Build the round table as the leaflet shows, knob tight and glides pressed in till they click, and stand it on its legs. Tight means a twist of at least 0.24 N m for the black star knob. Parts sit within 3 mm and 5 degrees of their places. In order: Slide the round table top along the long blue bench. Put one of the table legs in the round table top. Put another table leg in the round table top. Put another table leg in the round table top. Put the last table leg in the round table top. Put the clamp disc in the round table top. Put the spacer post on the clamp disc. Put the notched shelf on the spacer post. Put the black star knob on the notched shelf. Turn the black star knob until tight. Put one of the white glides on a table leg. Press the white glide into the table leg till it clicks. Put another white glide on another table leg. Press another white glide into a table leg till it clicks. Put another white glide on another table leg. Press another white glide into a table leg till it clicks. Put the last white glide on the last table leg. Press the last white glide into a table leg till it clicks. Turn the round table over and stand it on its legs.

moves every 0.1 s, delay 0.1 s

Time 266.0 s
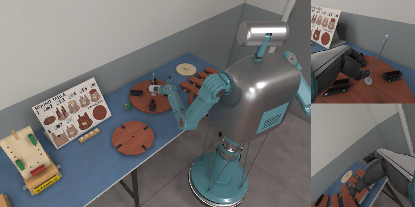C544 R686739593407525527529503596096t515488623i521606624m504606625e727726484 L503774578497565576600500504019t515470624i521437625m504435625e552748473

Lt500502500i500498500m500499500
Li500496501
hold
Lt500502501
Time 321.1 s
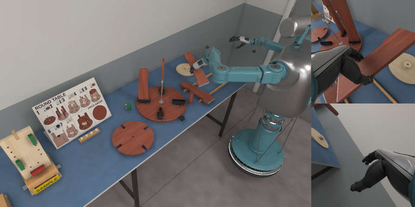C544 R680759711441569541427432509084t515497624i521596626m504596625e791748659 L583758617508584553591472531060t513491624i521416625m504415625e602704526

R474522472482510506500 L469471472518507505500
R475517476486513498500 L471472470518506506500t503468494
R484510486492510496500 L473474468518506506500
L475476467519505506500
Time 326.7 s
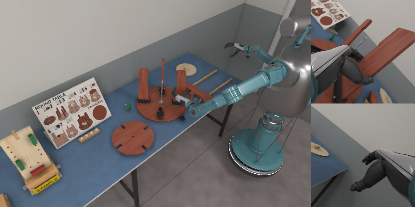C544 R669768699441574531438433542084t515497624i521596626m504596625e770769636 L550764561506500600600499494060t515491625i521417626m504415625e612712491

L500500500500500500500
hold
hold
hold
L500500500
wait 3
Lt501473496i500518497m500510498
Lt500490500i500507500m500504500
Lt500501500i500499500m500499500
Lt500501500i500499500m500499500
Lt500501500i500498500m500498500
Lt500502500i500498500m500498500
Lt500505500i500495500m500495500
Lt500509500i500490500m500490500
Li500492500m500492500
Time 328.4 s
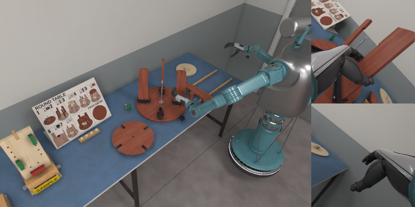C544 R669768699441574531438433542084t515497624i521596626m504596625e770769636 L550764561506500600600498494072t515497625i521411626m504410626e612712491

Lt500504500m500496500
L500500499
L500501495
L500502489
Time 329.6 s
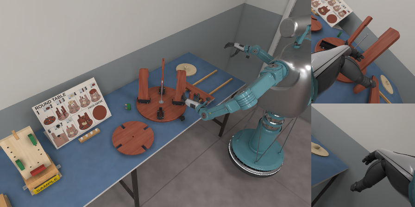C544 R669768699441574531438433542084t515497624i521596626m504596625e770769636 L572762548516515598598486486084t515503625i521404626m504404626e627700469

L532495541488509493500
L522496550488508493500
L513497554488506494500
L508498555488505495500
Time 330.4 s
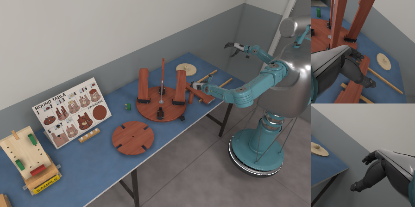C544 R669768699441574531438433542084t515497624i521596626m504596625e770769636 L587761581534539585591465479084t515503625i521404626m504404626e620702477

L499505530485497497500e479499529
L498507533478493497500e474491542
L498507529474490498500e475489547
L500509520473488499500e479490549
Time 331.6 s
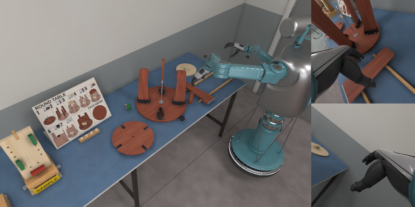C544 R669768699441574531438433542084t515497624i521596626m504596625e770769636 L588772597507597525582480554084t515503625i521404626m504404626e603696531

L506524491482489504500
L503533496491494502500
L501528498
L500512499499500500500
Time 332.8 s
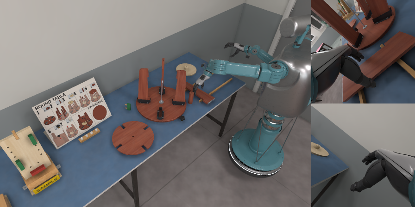C544 R669768699441574531438433542084t515497624i521596626m504596625e770769636 L590791593500600500573500569084t515503625i521404626m504404626e606705548

L501511500t500489500i500511500m500511500
L500507500t500490500i500511500m500512500
Lt500490500i500511500m500512500
L500500500t500501500i500499500m500500499
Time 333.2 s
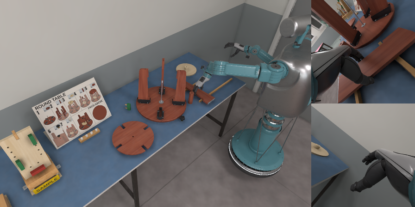C544 R669768699441574531438433542084t515497624i521596626m504596625e770769636 L590795593500600500573500569063t515493625i521415626m504415626e607708549

Lt500489500i500505500m500502499
Lt501475498i499512499m500506499
L500499500t502467495i499519497m500510498
L500497500t502469495i499519497
L500489500t502468494i500521497m500513498
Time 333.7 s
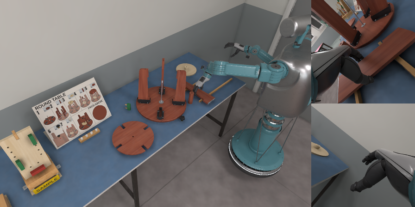C544 R669768699441574531438433542084t515497624i521596626m504596625e770769636 L590795593500600500573500569060t516491625i521416625m504415625e607708549

L500476500501501500500e496483494
L500468501506505500500
L501465504513510499500
L502468503519515498500
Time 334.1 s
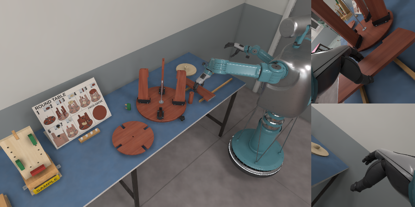C544 R669768699441574531438433542084t515497624i521596626m504596625e770769636 L590783594501600509578494563060t516491625i522416625m504415625e604700542

L502472501523517498500
L503475498524517499500
L504476496524517499500
L506477493524518500500
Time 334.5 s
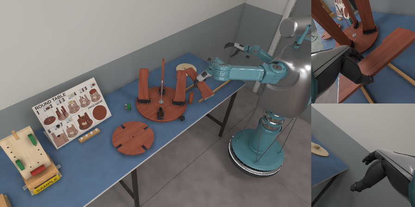C544 R669768699441574531438433542084t515497624i521596626m504596625e770769636 L592774595507593536589477540060t516491625i522416625m504415625e602697524

L507477490525517501500
L509479488525517501500
L510481486524517502500
L511483484524517502500
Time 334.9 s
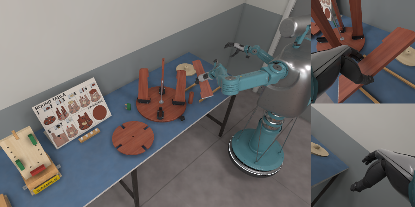C544 R669768699441574531438433542084t515497624i521596626m504596625e770769636 L595764592519575563595470507060t515491625i522416625m504415625e608699497

L512486482524517502500
L512489480524518502500
L511492477524518502500
L508494475522516501500
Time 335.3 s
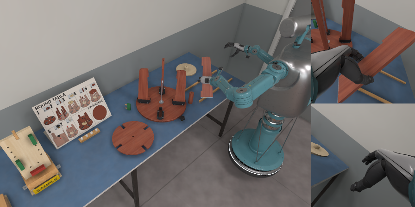C544 R669768699441574531438433542084t515497624i521596626m504596625e770769636 L601757585535552578594477473060t515491625i521416625m504415625e620703476

L506497476517514500500
L505498479514513500500
L505498479513514499500
L506495471516517498500
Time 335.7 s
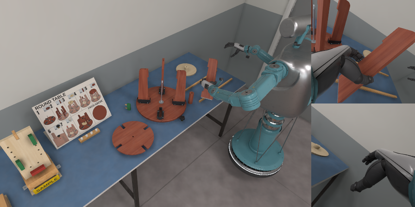C544 R669768699441574531438433542084t515497624i521596626m504596625e770769636 L605755574553530579584488448060t515491625i521416625m504415625e627700469

L507494462517521498500
L507491456517523497500
L507489453516525496500
L507486452516526495500
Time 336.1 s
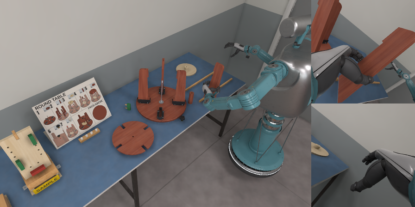C544 R669768699441574531438433542084t515497624i521596626m504596625e770769636 L608751556577511563563501423060t515491625i521416625m504415625e625701471

L506485456514524496500
L503490473509515497500
L501496491
hold
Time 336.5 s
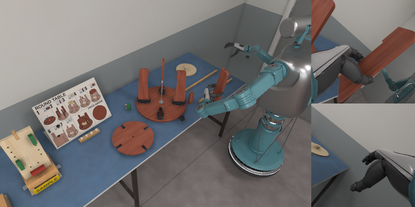C544 R669768699441574531438433542084t515497624i521596626m504596625e770769636 L610746543589500545545510411060t515491625i521416625m504415625e622703474

hold
hold
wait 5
B499504498
B498512494
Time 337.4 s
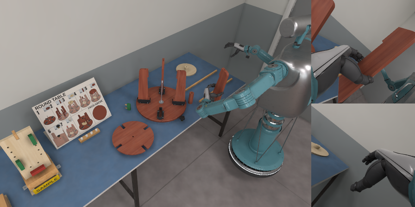C544 R669768699441574531438433542084t515497624i521596626m504596625e770769636 L610746543589500545545510411060t515491625i521416625m504415625e621703474

L500500500 B498520489
B497528485
B496534481
B495541477
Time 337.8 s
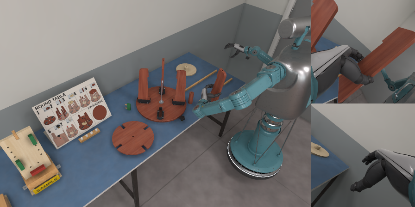C544 R668768694442574533440433544084t515497624i521596626m504596625e766769626 L604746541591500542542510410060t515491625i521416625m504415625e610703471

B494547474
L499500499 B494553471
B493558468
B493562466
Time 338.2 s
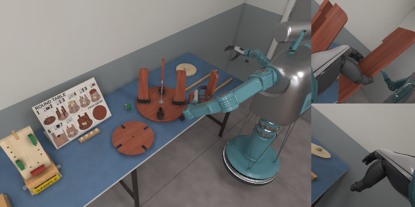C544 R666768683445574538444433549084t515497624i521596626m504596625e757769605 L589746535594500534534510406060t515491625i521416625m504415625e589703465

B493565465
Lt504468494i499521497 B493567463
B493569462
B493570461
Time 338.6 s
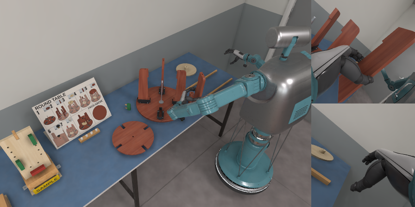C544 R662768670449574543449433554084t515497624i521596626m504596625e747769587 L571746531597500525525510404060t515491625i521416625m504415625e567703461

B493570461
B492569462
B492567463
B493564465
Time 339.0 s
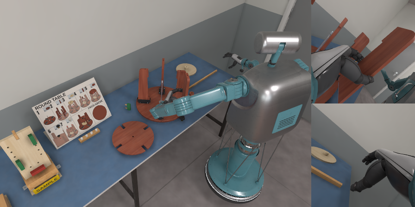C544 R655768655454574549456433560084t515497624i521596626m504596625e730769563 L549746528599500513513510401060t516491625i521416625m504415625e537703459

B494561467
B494557469
B494551471
B494546474
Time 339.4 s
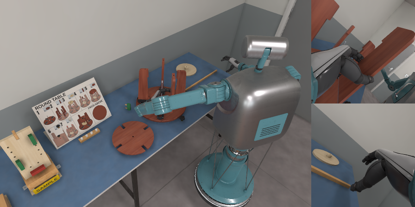C544 R648768643460574553462433564084t515497624i521596626m504596625e713769543 L529746527600500503503510401060t516491625i521416625m504415625e510703460

B495540478
B496533482
B497526486
Lt502469495m501512498 B498518490
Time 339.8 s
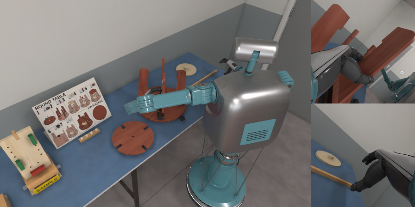C544 R642768635464574556467433567084t515497624i521596626m504596625e699769530 L514746528600500495495510401060t516491625i521416625m504415625e490703463

B498510494
hold
hold
hold
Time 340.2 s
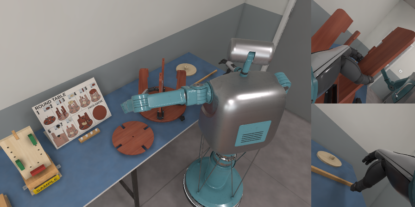C544 R641768633465574557468433567084t515497624i521596626m504596625e697769528 L512746528600500494494510401060t516491625i521416625m504415625e487703463

hold
hold
hold
L502507501
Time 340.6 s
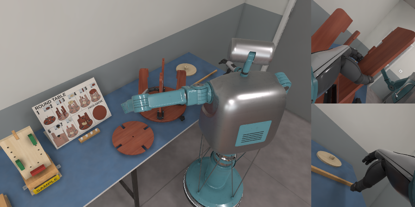C544 R641768633465574557468433567084t515497624i521596626m504596625e697769528 L512746528600500494494510401060t516491625i521416625m504415625e487703463

L503515502
L502519501
L501518500
L500511500
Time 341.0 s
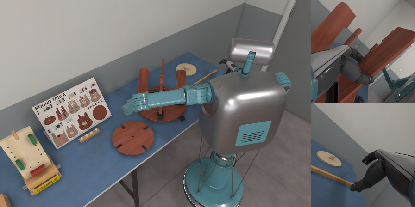C544 R641768633465574557468433567084t515497624i521596626m504596625e697769528 L513753529600500494494510401060t516491625i521416625m504415625e487706468

L500504500
hold
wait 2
L501501501
L502503501
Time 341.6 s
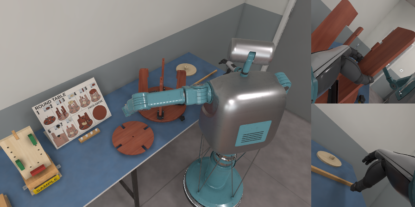C544 R641768633465574557468433567084t515497624i521596626m504596625e697769528 L513754529600500494494510401060t515491625i521416625m504415625e486706469

L502505501
L500505500
L500505499
L500505498500500501500t501468494
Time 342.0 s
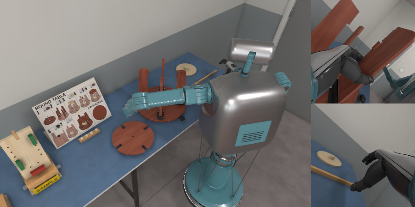C544 R641768633465574557468433567084t515497624i521596626m504596625e697769528 L513757529600500494494510401060t515491625i521416625m504415625e486707471

L500503497
L500501495
L501501494500500501500
L501501495
